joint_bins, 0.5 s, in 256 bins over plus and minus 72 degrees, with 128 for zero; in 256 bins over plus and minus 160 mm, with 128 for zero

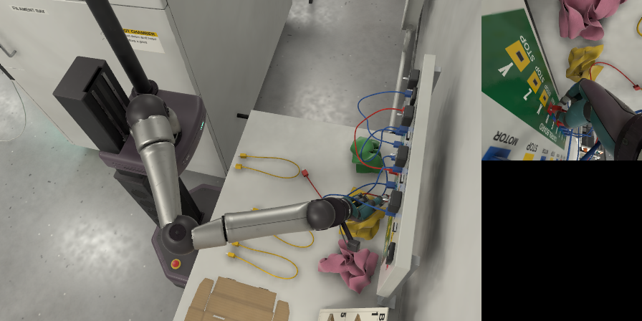R joints 56 103 90 80 104 -41 -30, 725 -2 204, 72 69 -3, -6 3 -100, 0, tips 15 36 124, 16 56 126, 6 45 63, -10 43 56, -22 41 51. Torso joints 807. Base. Camera 635 -531 1276, -27 45 -85, 94 30 -14

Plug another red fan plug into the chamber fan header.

125 121 125 127 126 124 136 0 128 128 128 128 128 128 128 128 128 128 128 128 128 128 128 128 128 128 128
